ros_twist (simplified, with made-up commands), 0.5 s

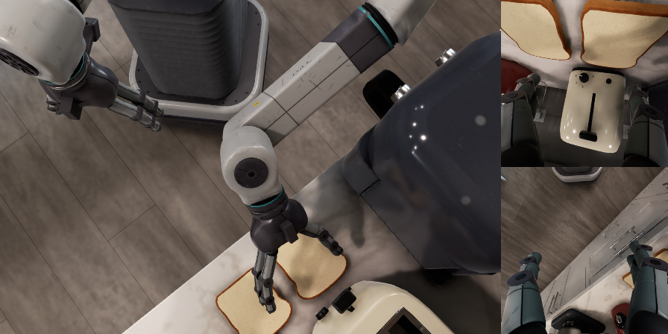R 563 41 223, 0 0 -100, 0 100 0, 126, tips 0 -75 146, 12 74 147, -12 74 147. L 761 360 85, 61 43 -66, -66 74 -13, 126, tips 0 74 145, 12 -72 147, -12 -72 147. Camera 771 284 871, -22 -3 -97, -11 99 -1

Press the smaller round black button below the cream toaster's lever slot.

right_twist: {linear: {x: 0.000, y: -0.001, z: 0.000}, angular: {x: 0.00, y: 0.00, z: 0.00}}
right_gripper: {position: 0.126}
right_thumb: {thumb_x: 0.000, thumb_y: 0.000, thumb_z: 0.000}
right_index: {index_x: 0.000, index_y: 0.000, index_z: 0.000}
right_middle: {middle_x: 0.000, middle_y: 0.000, middle_z: 0.000}
left_twist: {linear: {x: -0.090, y: -0.037, z: 0.119}, angular: {x: 0.00, y: 0.00, z: 0.00}}
left_gripper: {position: 0.126}
left_thumb: {thumb_x: 0.000, thumb_y: 0.000, thumb_z: 0.000}
left_index: {index_x: 0.000, index_y: 0.000, index_z: 0.000}
left_middle: {middle_x: 0.000, middle_y: 0.000, middle_z: 0.000}
